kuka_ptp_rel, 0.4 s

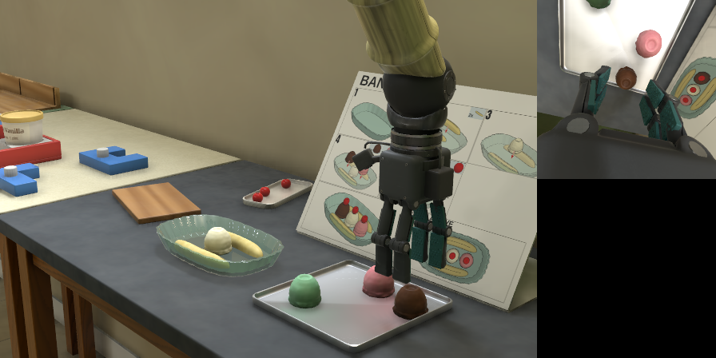R joints 137 26 8 104 -40 -40 103, 732 -358 80, 0 0 -100, 99 13 0, 60. Torso joints 657. Base. Camera 61 -1048 467, 52 80 -28, 84 -55 -1

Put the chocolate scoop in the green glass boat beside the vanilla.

PTP_REL {A1 -1.10, A2 -0.19, A3 -0.20, A4 -0.26, A5 -0.04, A6 0.99, A7 -0.07}
